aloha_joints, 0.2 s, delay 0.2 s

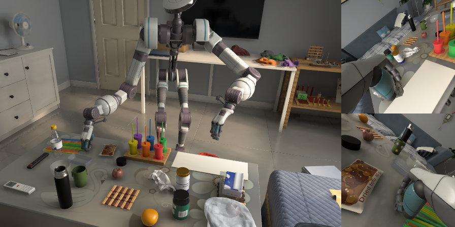R joints 29 18 28 84 30 -50 -18, 608 -604 0, 7 -1 -100, 97 -24 7, 0, tips 24 48 133, 28 64 135, 9 55 84. L joints 75 45 -51 92 62 -55 -6, 799 209 219, 0 0 -100, -77 64 0, 21, tips 21 -37 153, 30 -79 155, 6 -79 155. Torso joints 347. Camera 2145 -167 967, -91 7 -41, 6 100 3
[1.307, 0.782, -0.891, 1.601, 1.083, -0.953, -0.109, 0.18, 0.021, -0.037, 0.153, 0.030, -0.079, 0.155, 0.006, -0.079, 0.155, 0.512, 0.315, 0.485, 1.472, 0.521, -0.875, -0.321, 0.00, 0.024, 0.048, 0.133, 0.028, 0.064, 0.135, 0.009, 0.055, 0.084, 0.347]

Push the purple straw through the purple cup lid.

[1.307, 0.782, -0.891, 1.601, 1.083, -0.953, -0.109, 0.18, 0.021, -0.037, 0.153, 0.030, -0.079, 0.155, 0.006, -0.079, 0.155, 0.511, 0.348, 0.495, 1.443, 0.564, -0.867, -0.345, 0.00, 0.024, 0.050, 0.133, 0.028, 0.062, 0.134, 0.009, 0.055, 0.084, 0.347]
